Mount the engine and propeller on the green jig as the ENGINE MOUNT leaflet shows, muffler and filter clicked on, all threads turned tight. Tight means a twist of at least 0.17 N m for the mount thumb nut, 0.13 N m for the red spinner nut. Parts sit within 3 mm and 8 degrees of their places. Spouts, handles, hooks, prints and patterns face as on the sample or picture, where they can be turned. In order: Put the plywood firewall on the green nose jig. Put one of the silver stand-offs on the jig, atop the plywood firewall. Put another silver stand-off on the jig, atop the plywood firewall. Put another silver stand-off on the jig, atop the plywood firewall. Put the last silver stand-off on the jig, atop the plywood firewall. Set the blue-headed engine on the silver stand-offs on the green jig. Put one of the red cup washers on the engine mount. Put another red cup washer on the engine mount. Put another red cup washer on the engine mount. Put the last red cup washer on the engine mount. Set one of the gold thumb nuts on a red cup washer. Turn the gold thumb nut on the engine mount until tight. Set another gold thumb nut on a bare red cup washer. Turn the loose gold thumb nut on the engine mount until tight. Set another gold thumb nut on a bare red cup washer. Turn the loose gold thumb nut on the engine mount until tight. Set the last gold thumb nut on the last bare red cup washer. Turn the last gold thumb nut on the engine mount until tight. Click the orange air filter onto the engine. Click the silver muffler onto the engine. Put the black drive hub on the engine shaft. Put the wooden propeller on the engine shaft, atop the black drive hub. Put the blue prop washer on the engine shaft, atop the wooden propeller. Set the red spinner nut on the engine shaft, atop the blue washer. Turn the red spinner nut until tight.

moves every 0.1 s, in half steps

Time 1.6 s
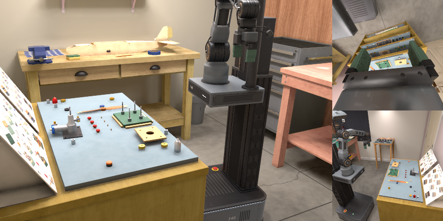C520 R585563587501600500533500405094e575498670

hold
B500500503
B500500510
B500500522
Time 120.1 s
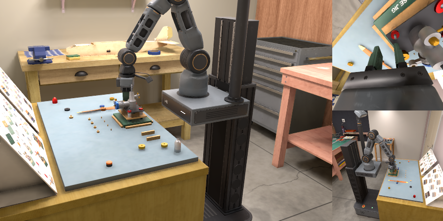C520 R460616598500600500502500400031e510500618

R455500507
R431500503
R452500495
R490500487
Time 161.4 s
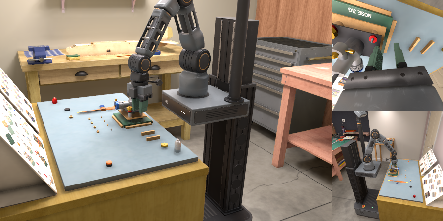C520 R478616567501600500578500438031e515502606

R486502500
R473500476
R465500464
R461500460
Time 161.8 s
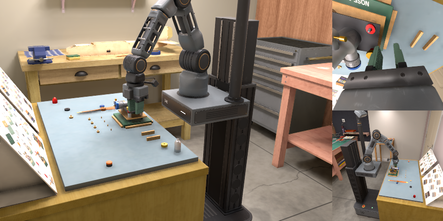C520 R473616561501600500578499438031e513503604

R474500469
R496500487
R524500515
R546498544
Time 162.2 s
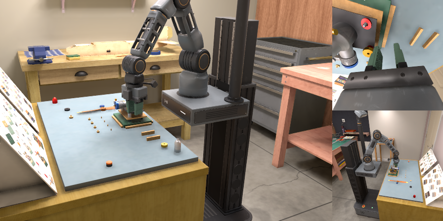C520 R474616561501600500578500438031e512504602

R538498547
R510500530
R486502500
R474500478
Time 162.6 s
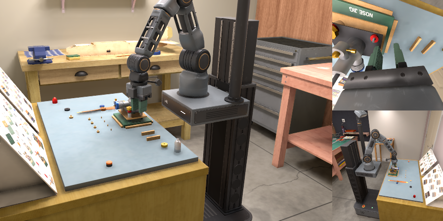C520 R476616565501600500578499438031e515502606

R464500465
R462500461
R475500471
R497500486
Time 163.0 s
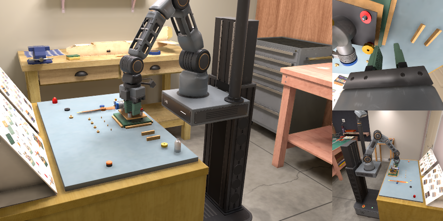C520 R471616559501600500578499438031e511505602

R523500514
R546500544
R539498549
R510500530
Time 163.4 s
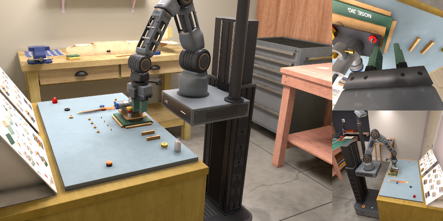C520 R478616566501600500578500438031e515502606

R484500502
R473500476
R465500464
R462500461
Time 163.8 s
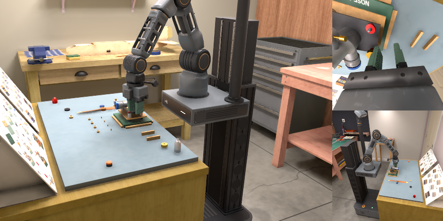C520 R473616561501600500578499438030e513503604

R475500471
R497500486
R523500514
R545500543
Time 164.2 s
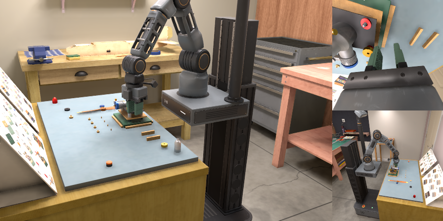C520 R474616561501600500578499438031e512504602

R538498550
R509498531
R486500500
R474502478
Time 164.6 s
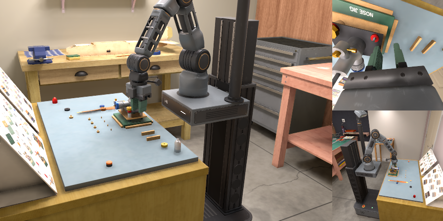C520 R476616566501600500578499438030e515502606

R465502464
R461502460
R475500471
R498500487
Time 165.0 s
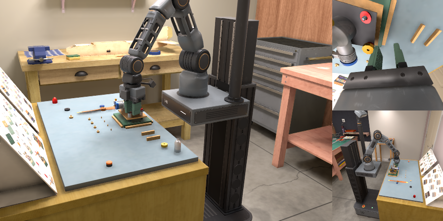C520 R471616558501600500578499438031e511505602

R523500514
R545500543
R540500547
R520500525
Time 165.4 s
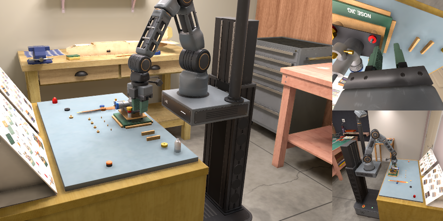C520 R478616566501600500578500438031e515502606

R504500504
R500500500
hold
R496500501
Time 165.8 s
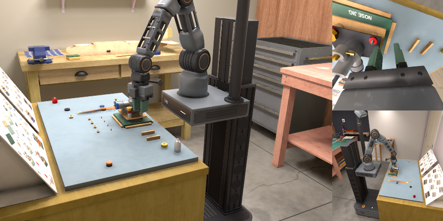C520 R478616566501600500578500438031e516501607

R490500504
R482500496
R474500478
R465500464
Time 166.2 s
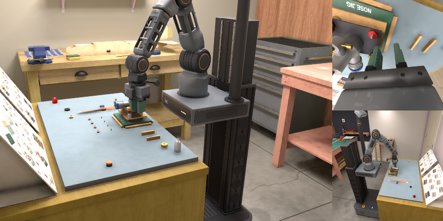C520 R474616563501600500578499438031e514502605

R461500460
R475500471
R498500487
R524500512
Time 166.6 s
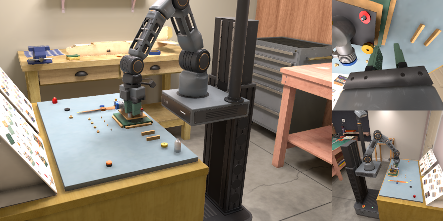C520 R472616559501600500578499438031e511505602

R545500543
R538500550
R511500532
R486500500
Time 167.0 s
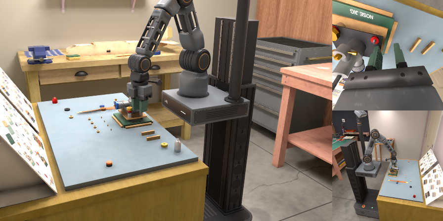C520 R477616567501600500578499438030e515501607

R473500476
R465500464
R462500461
R474500469
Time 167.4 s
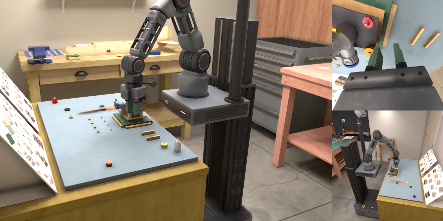C520 R471616559501600500578499438031e511504602

R497500486
R524500515
R546498544
R536498549
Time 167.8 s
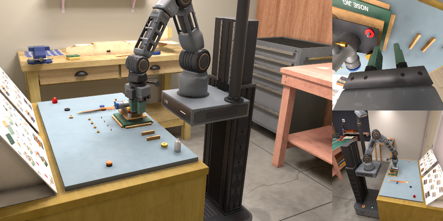C520 R477616565501600500578500438031e514503605

R510500530
R486502500
R474500478
R464500465
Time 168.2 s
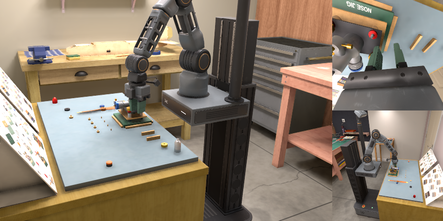C520 R475616564501600500578499438030e514502605

R462500461
R475500471
R497500486
R521500512
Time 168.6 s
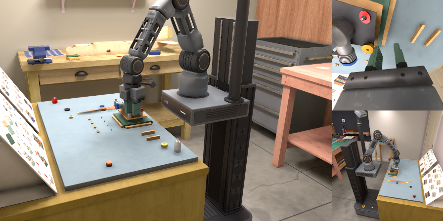C520 R472616559501600500578499438031e511505602

R545500543
R539498549
R512498531
R484500502
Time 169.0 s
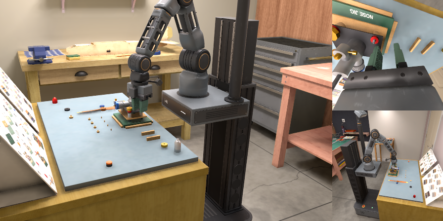C520 R477616567501600500578499438031e515501607

R471502478
R465502464
R462500461
R475500471
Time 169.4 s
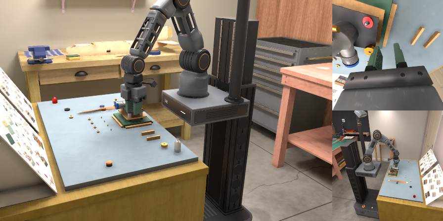C520 R471616559501600500578499438031e511504603

R497500486
R524500512
R545500543
R540494547
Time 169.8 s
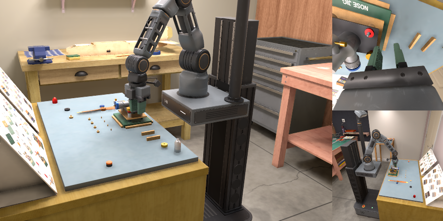C520 R477616564501600500578500438031e514503604

R517484528500496500500
R494480506500482500500
R477482500500464500500
R469488501500448500500
